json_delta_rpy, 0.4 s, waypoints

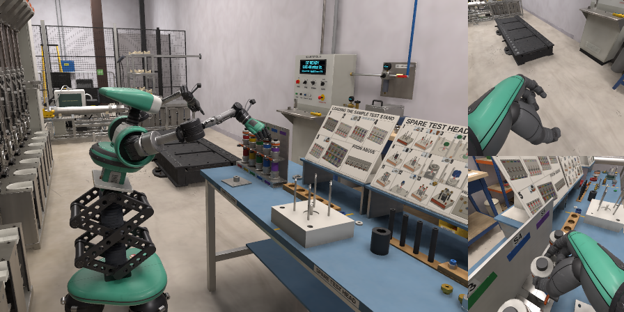R 751 -291 1026, 58 11 -81, 19 -98 1, 24, tips 17 19 124, 14 71 125, 6 46 63, -10 43 56, -22 42 51. L 635 433 1081, 57 -11 -82, -18 -98 1, 42, tips 15 -8 124, 15 -86 126, 6 -43 74, -10 -40 66, -22 -39 60. Base. Camera -130 -1933 1407, 38 89 -25, 92 -39 0

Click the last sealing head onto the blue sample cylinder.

{"right": {"position": {"x": 0.9, "y": 0.0, "z": 5.5}, "rotation": {"roll": 0.0, "pitch": 0.3, "yaw": 0.0}, "grip": 0.10, "thumb": {"thumb_x": -1.9, "thumb_y": 31.0, "thumb_z": -9.0}, "index": {"index_x": 5.2, "index_y": -30.7, "index_z": -10.7}, "middle": {"middle_x": 0.0, "middle_y": 0.0, "middle_z": -0.1}, "ring": {"ring_x": -0.1, "ring_y": 0.2, "ring_z": 0.0}, "little": {"little_x": 0.4, "little_y": 0.0, "little_z": -0.1}}, "left": {"position": {"x": 0.8, "y": -0.2, "z": 0.3}, "thumb": {"thumb_x": -0.4, "thumb_y": 0.3, "thumb_z": 0.0}, "index": {"index_x": 0.2, "index_y": -0.5, "index_z": -0.1}, "middle": {"middle_x": 0.0, "middle_y": 0.0, "middle_z": 0.1}, "ring": {"ring_x": 0.0, "ring_y": 0.0, "ring_z": -0.1}, "little": {"little_x": 0.3, "little_y": 0.0, "little_z": 0.1}}, "base": {"forward": 0.0, "left": 0.2, "turn_left": 0.0}}
